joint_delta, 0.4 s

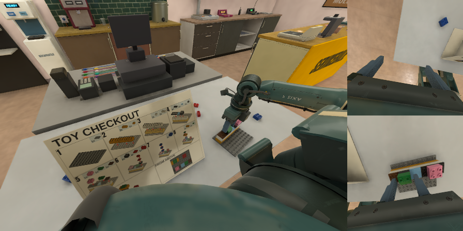R joints 104 101 -114 126 -98 83 -164, 291 -425 84, 0 0 -100, 17 -99 0, 44. L joints 106 99 -79 130 106 -111 34, 261 400 248, 0 0 -100, 0 -100 0, 110. Torso joints 351. Base. Head -29 45. Camera 101 -39 502, 62 -34 -70, -48 -88 0

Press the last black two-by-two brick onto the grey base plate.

R511475530493529531514500 L499500499500499502499500 E501500
